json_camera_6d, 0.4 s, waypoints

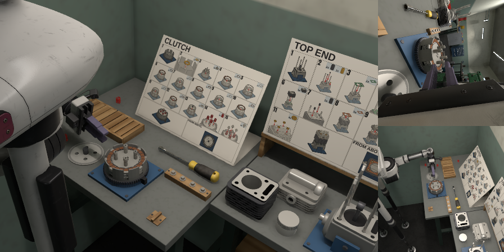R -255 27 1186, 74 61 -28, 28 -66 -69, 19. Base. Camera 1643, 6 -80 -59
{"arm": {"position": [-0.255, 0.027, 1.186], "rotation": [0.609, -0.436, 0.662, 0.279, -0.664, -0.694], "gripper": 0.019}, "base": [0.000, 0.000, 0.000]}

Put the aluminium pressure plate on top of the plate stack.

{"arm": {"position": [-0.277, 0.028, 1.200], "rotation": [0.607, -0.437, 0.664, 0.577, -0.333, -0.746], "gripper": 0.032}, "base": [0.000, 0.000, 0.000]}
